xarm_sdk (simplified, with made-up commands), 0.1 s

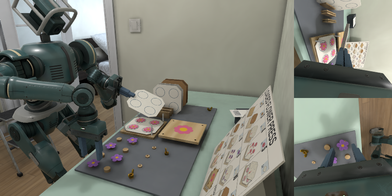R 508 -322 815, 0 -1 -100, -100 0 0, 53. L 472 36 900, 93 5 -38, 38 -23 90, 1. Base. Camera 959 -818 1232, -41 85 -33, 91 42 -4
right.set_servo_cartesian([508.4, -322.2, 814.9, 179.8, -0.4, -90.0])
right.set_gripper_position(407)
left.set_servo_cartesian([472.1, 36.5, 900.2, 112.7, -13.4, 87.6])
left.set_gripper_position(8)
base.move(0.0, 0.0, 0.0)

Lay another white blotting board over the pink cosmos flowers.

right.set_servo_cartesian([508.3, -322.1, 814.9, 179.8, -0.4, -90.0])
left.set_servo_cartesian([471.6, 14.1, 890.6, 114.3, -6.2, 88.8])
left.set_gripper_position(0)
